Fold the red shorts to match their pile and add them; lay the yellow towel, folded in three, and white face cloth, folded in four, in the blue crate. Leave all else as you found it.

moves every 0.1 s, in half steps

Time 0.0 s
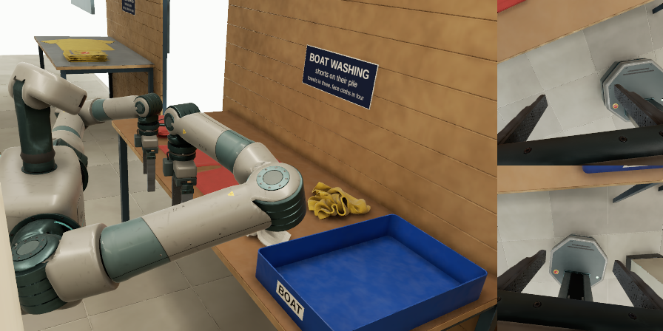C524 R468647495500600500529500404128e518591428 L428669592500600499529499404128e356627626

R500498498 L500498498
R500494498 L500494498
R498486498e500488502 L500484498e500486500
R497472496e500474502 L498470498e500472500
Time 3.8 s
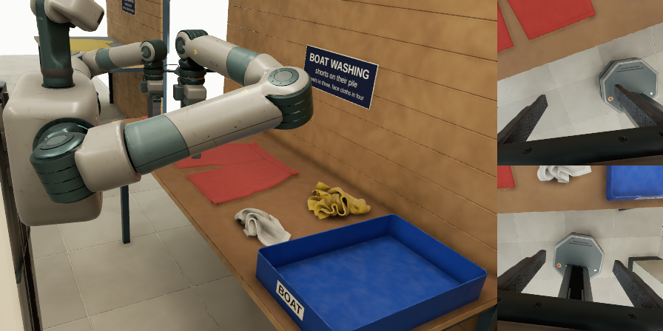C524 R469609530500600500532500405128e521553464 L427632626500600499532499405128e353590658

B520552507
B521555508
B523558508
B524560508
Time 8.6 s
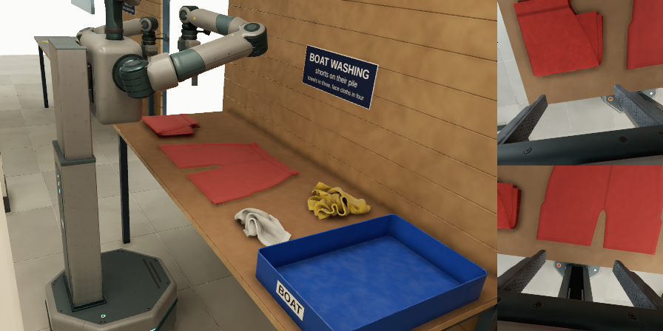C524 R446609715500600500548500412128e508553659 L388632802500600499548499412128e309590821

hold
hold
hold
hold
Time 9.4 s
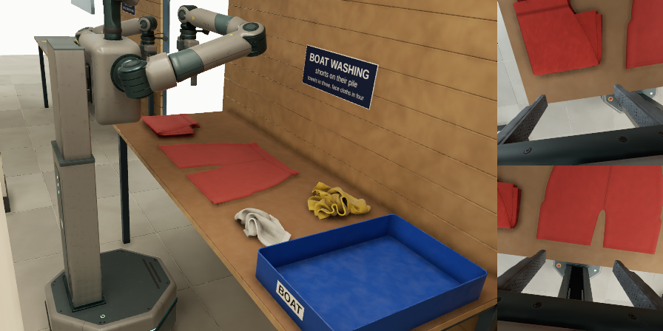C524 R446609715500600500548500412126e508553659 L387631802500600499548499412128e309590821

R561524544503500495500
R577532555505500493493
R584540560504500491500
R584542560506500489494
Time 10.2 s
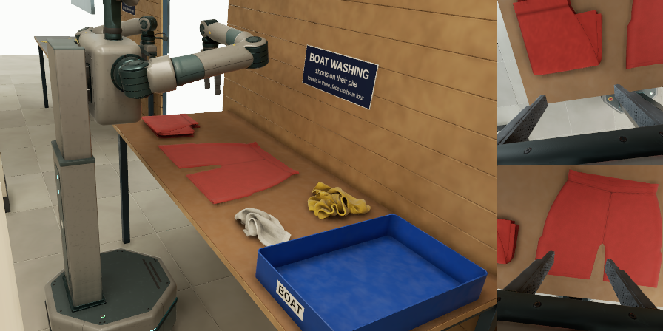C524 R473624736509600504548499412097e511566660 L387632802500600499548499412128e309590821

R575556556506498491500
R573558554506500491493
R569558555506500489500
R565560553508500488493
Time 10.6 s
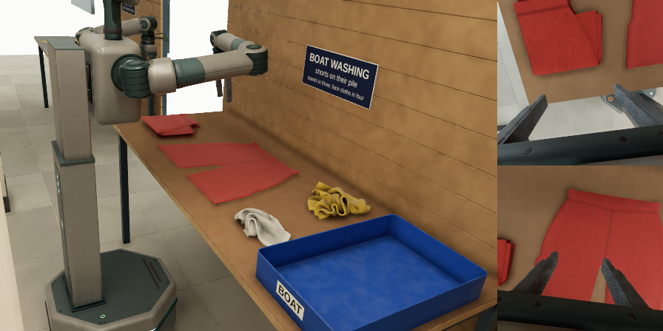C524 R487634746514599507548500412083e511573663 L387632802500600499548499412128e309590821

R562560552506500491500
R562564552506500491494
R562566550506500491500
R558572549507498493494
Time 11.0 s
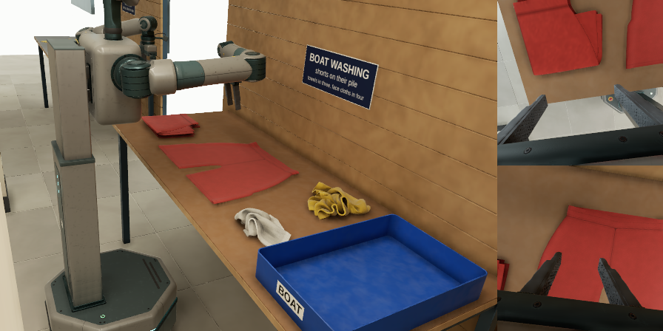C524 R498646755519598510548500412070e510580667 L387632802500600499548499412128e309590821

R555574547505500493500
R553578545505500493494
R549582546505500493500
R549584544507500493494
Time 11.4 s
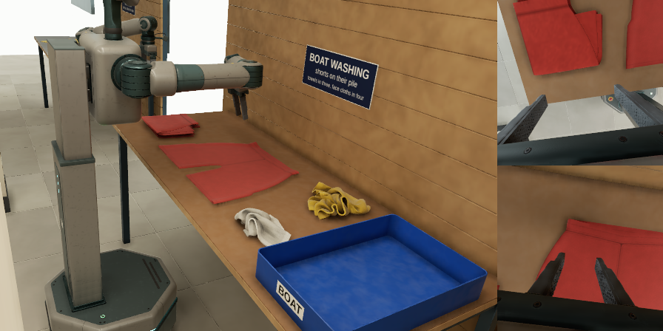C524 R508660764522597512548500412058e508589672 L387632802500600499548499412128e309590821

R544582541505500493500
R539576536505500493500
R527562528
R520546519503498495500
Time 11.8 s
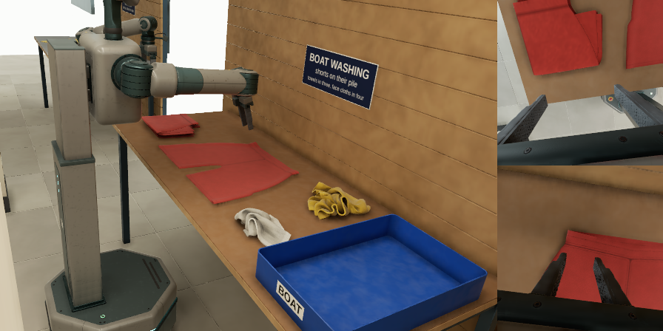C524 R516675771526596513548500412052e504597677 L387632802500600499548499412128e309590821

R510524510
R503510504504500497497
R500500500502500500497
hold
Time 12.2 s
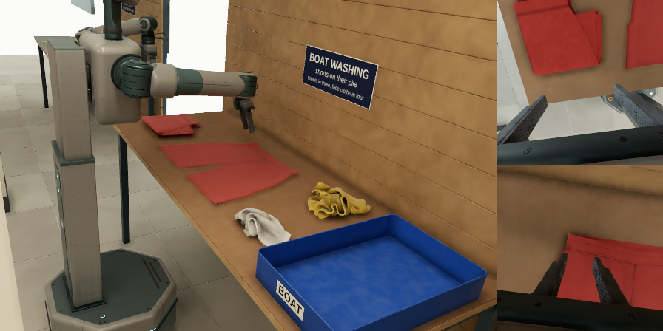C524 R517678772527595515548500412049e504600678 L387632802500600499548499412128e309590821

hold
hold
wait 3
R497496494
hold
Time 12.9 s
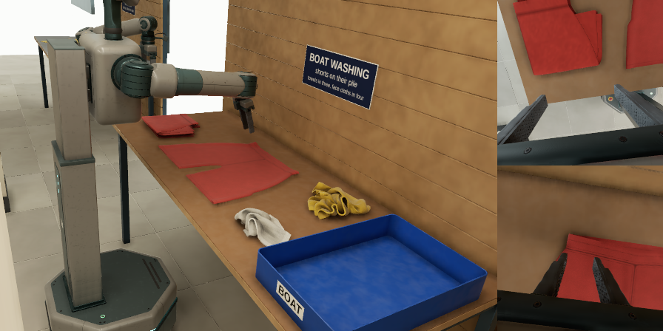C524 R517678772527595515548500412049e504600678 L387632802500600499548499412128e309590821

R499496494
R499496496
hold
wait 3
L499500496
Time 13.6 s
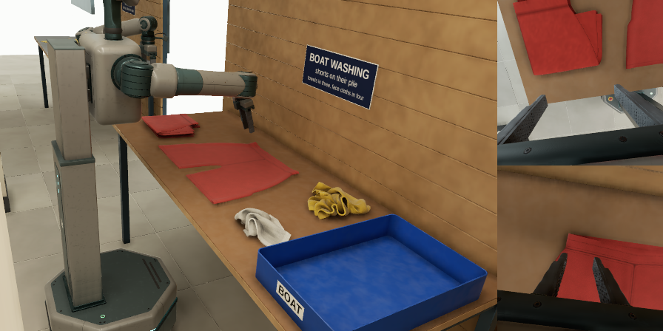C524 R517678772527595515548500412049e504599678 L387632802500600499548499412128e309590821

L499502496500498500500
L499504496498498500500
L499504496498496498500
L499506496498496498500
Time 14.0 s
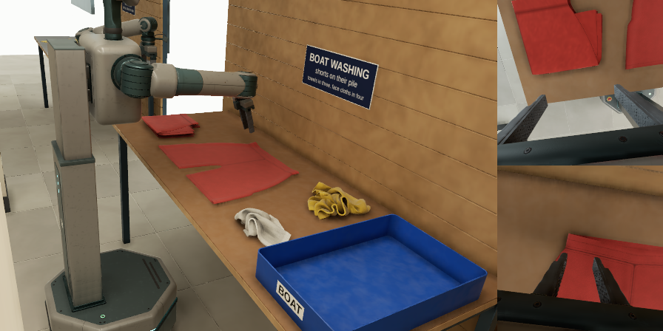C524 R517678772527595515548500412049e504599678 L387633802500600498549498413128e309590821

L499508494498496498500
L499512494496496499500
Re496502503 L501514492496494499500e500516498
L501516492496494499500e498520498
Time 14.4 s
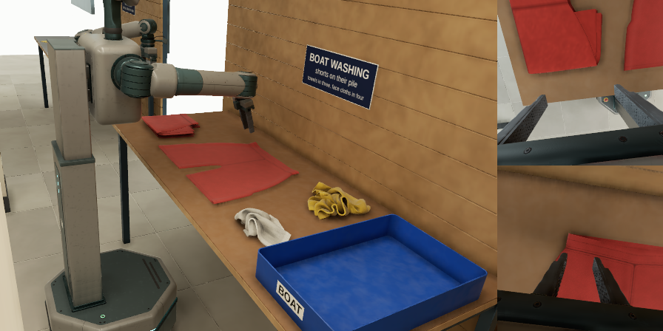C524 R517678772527595515548500412049e504599678 L387635801501600496552496415128e308592820

L503516491496494499500e502522500
L502520489494492499500e500520498
L506522487492492499500e502522500
L507524484491492497500e502526498
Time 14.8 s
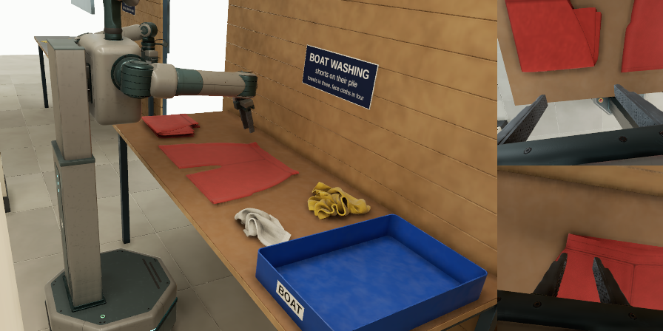C524 R517678772527595515548500412049e504599678 L388639800501600491556492417128e307596820

L509526484491492497500e500528498
L509526484491492497500e502530498
L511528482491492497500e502528498
L514530477489492498500e506532499
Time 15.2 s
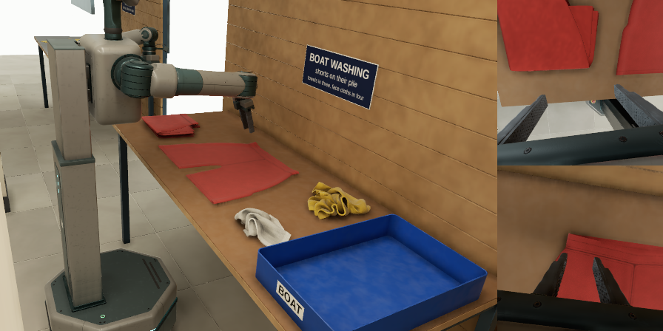C524 R517678772527595515548500412049e504599678 L390645797503599486560487421128e308602819

L518530474489494498500e508536501
L522530474489494498500e513538502
L523532471489494498500e514540501
L527532467489496498500e519540503
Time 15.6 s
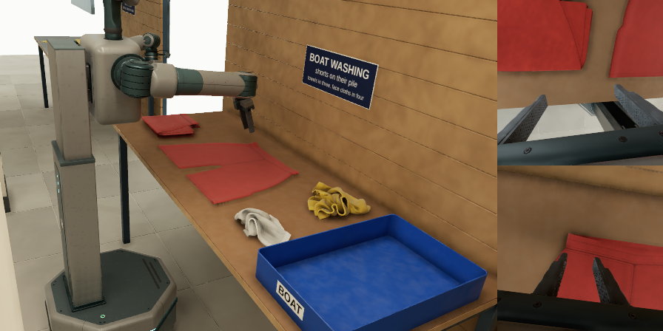C524 R517678772527595515548500412049e504599678 L394651792505598479563481425128e310608819

L530532464487496496500e523538502
L532532462487498498500e529538505
L533532459489498498500e531540505
L537530457489498498500
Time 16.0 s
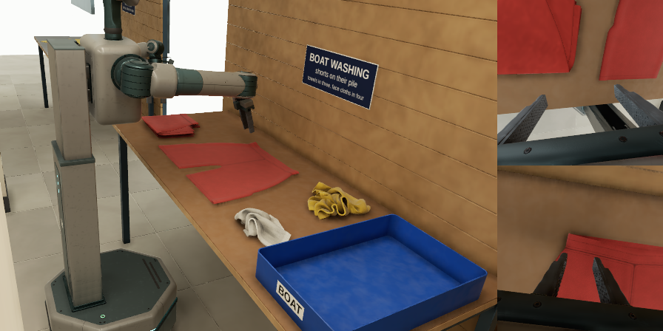C524 R517678772527595515548500412049e504599678 L400657786506596472564474427128e315615820

L539528454489500498500e542536507
L539526454490502500500e544534508
L540524452490502500500e550530509
L540522452492504499500e552526509
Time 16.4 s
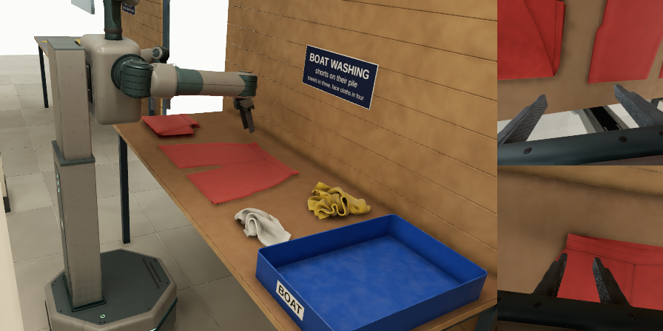C524 R517678772527595515548500412049e504599678 L407662778506594466563470428128e323621821

L540522450492504499500e554522508
L540520450494506501500e559518512
L537518449494506501500e561514511
L536516451496506503500e563510511
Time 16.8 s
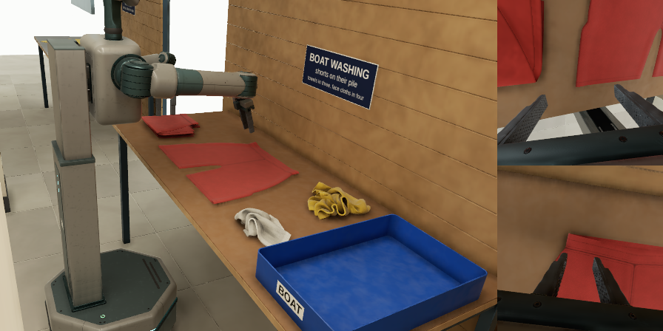C524 R517678772527595515548500412049e504599678 L415666769504592462561468427128e334624823

L532516452498506502500e563504511
L530516454498508502500e561498511
L527514457500508502500e565496509
L525512461503508504500e565492511
